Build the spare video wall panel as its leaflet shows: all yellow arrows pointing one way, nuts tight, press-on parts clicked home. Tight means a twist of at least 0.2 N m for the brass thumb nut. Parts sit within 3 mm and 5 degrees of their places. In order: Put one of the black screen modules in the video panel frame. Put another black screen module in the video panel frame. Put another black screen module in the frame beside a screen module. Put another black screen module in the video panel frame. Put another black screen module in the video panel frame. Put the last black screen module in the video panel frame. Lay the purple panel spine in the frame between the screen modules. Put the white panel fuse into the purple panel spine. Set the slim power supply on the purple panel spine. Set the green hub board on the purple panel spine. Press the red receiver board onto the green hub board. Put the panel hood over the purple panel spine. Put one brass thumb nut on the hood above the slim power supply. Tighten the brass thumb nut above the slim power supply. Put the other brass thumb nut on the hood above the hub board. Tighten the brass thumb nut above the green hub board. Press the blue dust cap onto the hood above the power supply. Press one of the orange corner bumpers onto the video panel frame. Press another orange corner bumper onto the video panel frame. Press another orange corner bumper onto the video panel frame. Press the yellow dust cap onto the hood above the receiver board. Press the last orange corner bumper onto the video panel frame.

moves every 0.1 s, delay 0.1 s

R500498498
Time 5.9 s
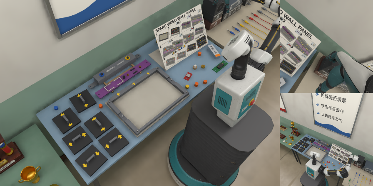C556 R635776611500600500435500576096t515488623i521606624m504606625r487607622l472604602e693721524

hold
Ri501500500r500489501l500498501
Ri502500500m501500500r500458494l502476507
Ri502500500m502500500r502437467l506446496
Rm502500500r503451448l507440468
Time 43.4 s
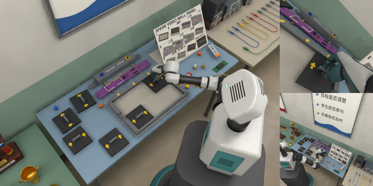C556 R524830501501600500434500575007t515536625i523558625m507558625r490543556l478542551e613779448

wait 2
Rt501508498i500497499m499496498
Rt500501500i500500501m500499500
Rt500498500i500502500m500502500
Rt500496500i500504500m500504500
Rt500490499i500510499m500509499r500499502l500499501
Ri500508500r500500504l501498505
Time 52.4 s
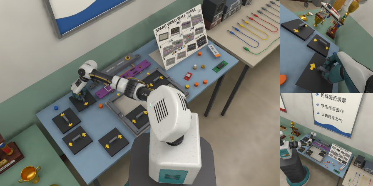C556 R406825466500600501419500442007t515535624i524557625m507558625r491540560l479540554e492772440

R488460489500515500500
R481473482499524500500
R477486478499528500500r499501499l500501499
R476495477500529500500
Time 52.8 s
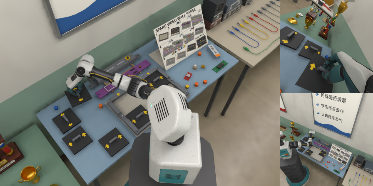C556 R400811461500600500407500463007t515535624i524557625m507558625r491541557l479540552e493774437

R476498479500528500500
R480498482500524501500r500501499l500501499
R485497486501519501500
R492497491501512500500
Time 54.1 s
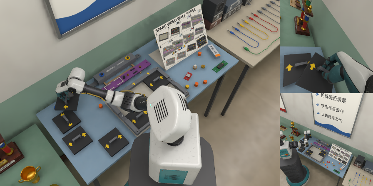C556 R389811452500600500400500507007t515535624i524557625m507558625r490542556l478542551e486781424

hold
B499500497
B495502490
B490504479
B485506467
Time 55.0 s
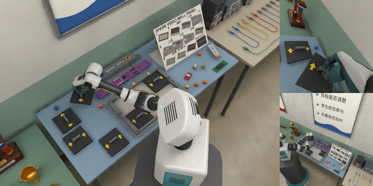C556 R419811466500600500403500523007t515535624i524557625m507558625r490542556l478542551e514782423

Rt503515495r500501499 B468515427
B467516424
B466516423
B465516422
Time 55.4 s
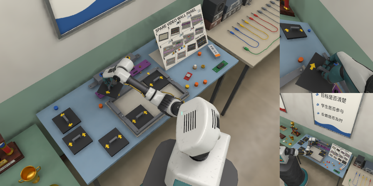C556 R464811478500600500410500544007t515535624i525557625m507558625r490543556l478542551e547781414

B467516424
B469515429
B471513434
B474512441
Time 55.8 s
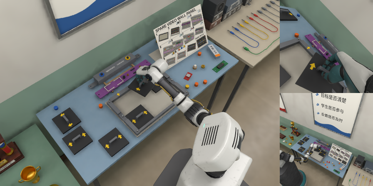C556 R511811480500600500423500563007t515535624i525557625m507558625r490543555l478542551e576781399

B478510450
B482508459
B487506470
B492504481
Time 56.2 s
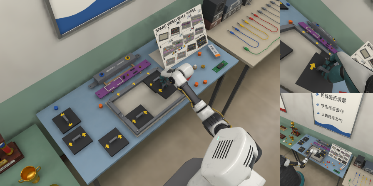C556 R540810475500600500433500574007t515535624i525557625m507558625r490543555l478542551e591781388

hold
hold
hold
hold
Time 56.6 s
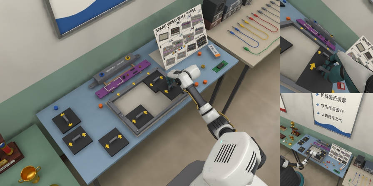C556 R544811474500600500434500575007t515535624i525557625m507558625r490543555l478542551e593781386

hold
hold
R504505497
R506514497500501500500
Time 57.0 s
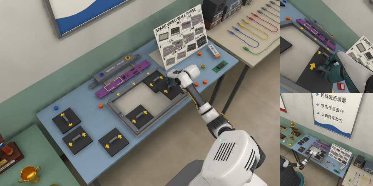C556 R544811474500600500434500575007t515535624i525557625m507558625r490543555l478542551e593782386

R506518497
R502515498
R501509498
hold
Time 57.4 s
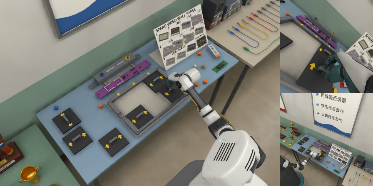C556 R546819474500600500435500576007t515535624i525557625m507558625r490543555l478542551e594783384

hold
hold
hold
hold
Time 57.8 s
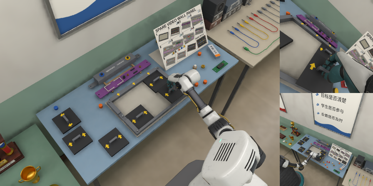C556 R546819474500600500435500576007t515535624i525557625m507558625r490543555l478542551e594783384

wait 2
R495502502500501499500
R491508505500502499500
R492512504
R497511502
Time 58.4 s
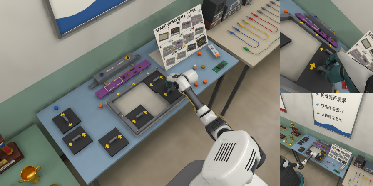C556 R544823476501600500436501577007t515535624i525557625m507558625r490543555l478542551e590783385

R502507500501501500500
R506504498
R505503498
R502504499500500500500
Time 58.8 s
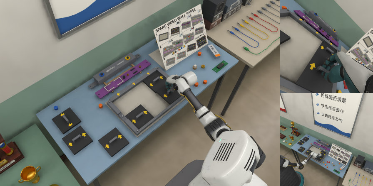C556 R545826476501600500437500577007t515536624i525557625m507558625r490543555l478542551e590784384

R500506498
R500506498
R500505498
R500503498
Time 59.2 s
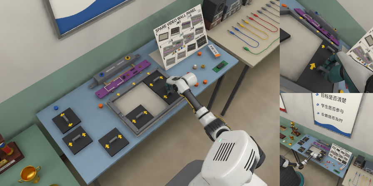C556 R545829476501600500437501577007t515536624i525558625m507558625r490543555l478542551e590784384

hold
hold
R500498498
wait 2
R500498498t501507498i499496499m500496498
Rt501500500i500499500m500499500
Rt500498500i500502500m500502500
Rt500496500i500504500m500504500
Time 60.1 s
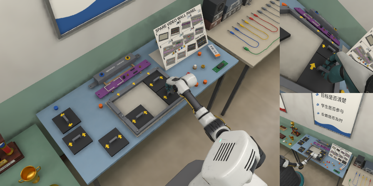C556 R545830476501600500437501577010t515534625i525559626m507560626r490543555l478542551e589784383

Rt500491499i500509499m500509499r500499502l500499501
Rt500493500i499508500r500498506l501497503
Ri499505500m499504500r500499504l500499504
Rr500499503l500499503
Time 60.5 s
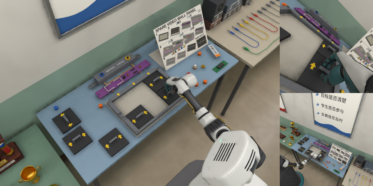C556 R545830476501600500437501577026t515527624i524568626m507568625r490541560l478540554e589784383

R500493499r500499505l500501504
R500485499
R500479499r500500504
R500477499l500500501
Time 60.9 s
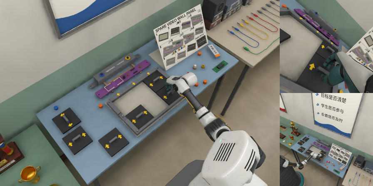C556 R545825476501600500437501577026t515526624i524568626m506568625r490540565l478540558e590783384

R500482499
R500490498l500499501
hold
hold
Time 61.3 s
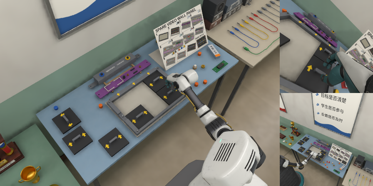C556 R545821476501600500437501577026t515526624i524568626m506567625r490540566l478540559e591783385

Rl501500501
hold
B501504507
B502511521
R497498498 B504518535
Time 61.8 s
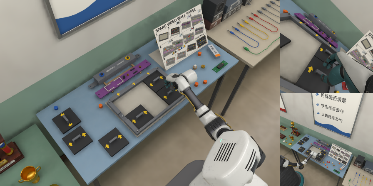C556 R539821475501600500435501576026t515526624i524568626m506567625r490540566l479540559e587783384

B505524548
B506530559
B506534567
B506536571
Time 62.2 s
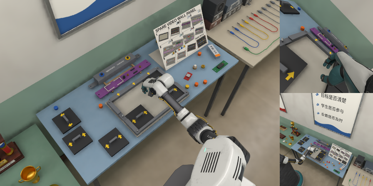C556 R497821461501600500423501563026t515526624i524568626m506567625r490540566l479540559e560783381

B506536572
B506535571
B506533566
B505529558
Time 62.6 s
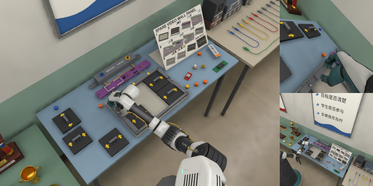C556 R451821436501600500411501546026t515526624i524568626m506567625r490540566l479540559e530783371

B504523546
B503517534
B502509518
hold
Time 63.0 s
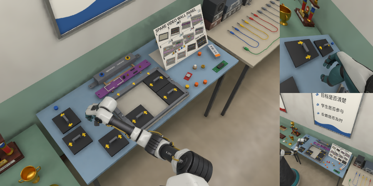C556 R430821419501600501407501536026t515526624i524568626m506567625r490540566l479540559e516783364

hold
hold
hold
hold
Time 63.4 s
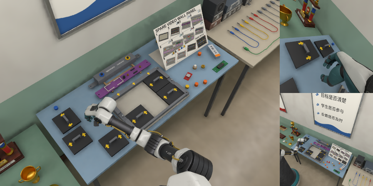C556 R431821420501600500407501536026t515526624i524568626m506567625r490540566l479540559e516783364

hold
hold
hold
hold
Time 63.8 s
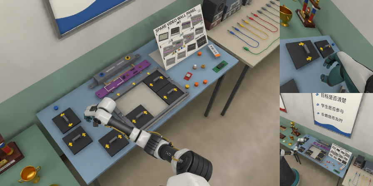C556 R431821420501600500407501536026t515526624i524568626m506567625r490540566l479540559e516783364

R492497491500505500500
R482496482500510500500
R471495473500516501500
R464495468501521501500
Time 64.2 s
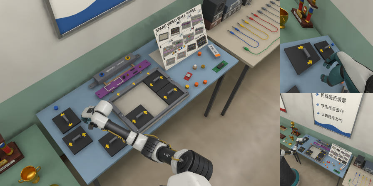C556 R424821414501600500412501548026t515526624i524568626m506567625r490540566l479540559e509784357

R460494465501522501500
R462494466501521500500
R471495473500517500500
R480496481500512500500
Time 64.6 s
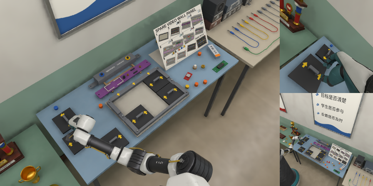C556 R408819401500600500430500571026t515526624i524568626m506567625r490540566l479540559e494781342

R490497490501507501500
hold
R500498498
hold
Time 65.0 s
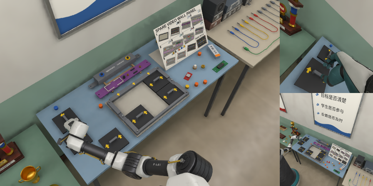C556 R406819399499600501435499576026t515526624i524568626m506567625r490540566l479540559e491780340

hold
hold
R502508500
R504517501499500499500
R505523501
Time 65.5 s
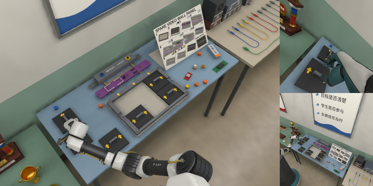C556 R406822399500600501435499576026t515526624i524568626m506567625r490540566l479540559e491781340

R502522500
R502522499
R501516498
R501508498
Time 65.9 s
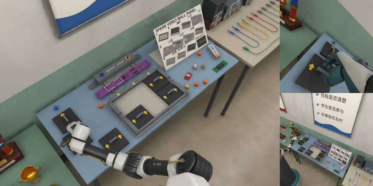C556 R407831399500600500435501576026t515526624i524568626m506567625r490540566l479540559e492781340

R500501499
hold
hold
R501498499
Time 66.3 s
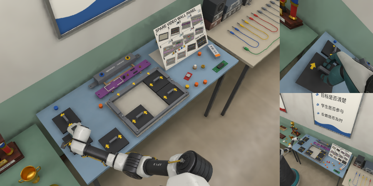C556 R406833399500600500435500576026t515526624i524568626m506567625r490540566l479540559e491781340

Rt500505500i500494500m500495500
hold
Rt500505500i500494500m500495500
Rt500504500i500494500m500495500
Rt500504500i500494500m500495500
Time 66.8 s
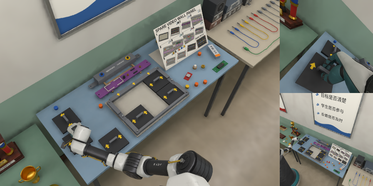C556 R407833399500600500435500576014t515532624i524560626m506561625r490540566l479540559e492781340

Rt500505500i500494500m500495500
Rt500503500i500499499m500495500
Rt500503499i499497499m500499499
Rt500509497i499494498m500497498r500500499l500500499
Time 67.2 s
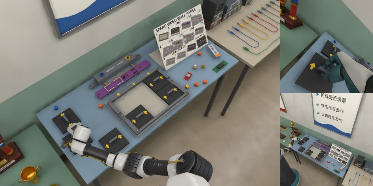C556 R406833399500600500435500576009t515534625i524558626m506558625r490540566l479540559e492781340

Rt501514495i498491497m500495497r500500497l500500497
R501493498t501515495m500494497
R501483499t501515495i498491497m500493497r500500497l501500497
R500470499r500500497
R501459500l500501498
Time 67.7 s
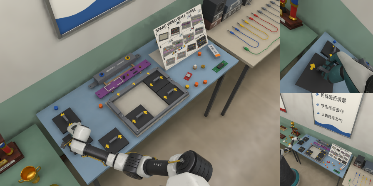C556 R407829399500600500435500576007t515535624i524557626m507558625r490540562l479540556e492781340

R509459506r500500497l500500498
R523471518
R535484528t502515495r500501497l500501498
R540493533
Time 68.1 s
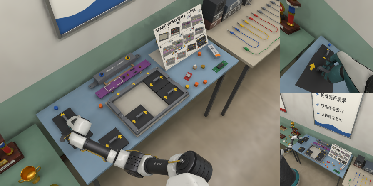C556 R413816404500600500435500576007t515535624i524556626m507557625r491540559l479540554e497783346

R541496534
R541498534r499501499l500501498
R541497534
R541497533
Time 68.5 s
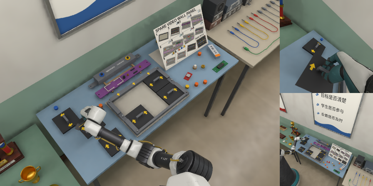C556 R430815419500600500435500576007t515535624i524556626m507557625r490541557l478542551e512785358

R541497533r500501499
R540498533
R541498534
R541497534
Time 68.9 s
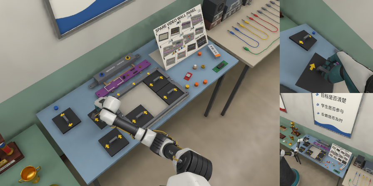C556 R447815433500600500435500576007t515535624i524556626m507557625r490542556l478542551e529782370

R541497534
R541497533
R540497532
R538497531
